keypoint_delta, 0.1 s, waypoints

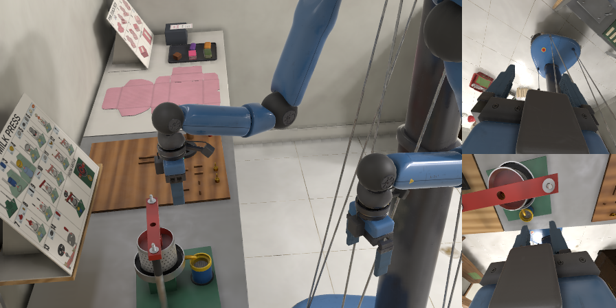R -180 859 1084, 0 100 0, -15 0 99, 42. L 252 870 859, 0 100 0, -39 0 92, 94. Base. Camera 1115, -3 57 82, 100 5 0

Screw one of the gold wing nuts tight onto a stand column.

R525542589504499493499499507 L500500500 B500500500
